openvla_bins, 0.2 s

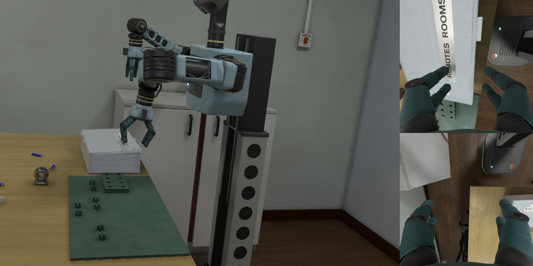R -296 -252 2063, -10 97 23, 29 25 -92, 112, tips 19 -66 131, 19 66 131, -19 66 131, -19 -66 131. L -232 26 1659, -26 95 16, 91 18 37, 60, tips 18 38 131, 19 -38 131, -19 -38 131, -19 38 131. Base. Camera 525, 10 -97 -23

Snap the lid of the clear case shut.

128 128 128 128 128 128 255 128 128 128 128 128 128 128 128 128 128 128 128 129 123 146 131 130 120 137 128 128 128 128 128 128 128 128 128 128 128 128 128 128 128
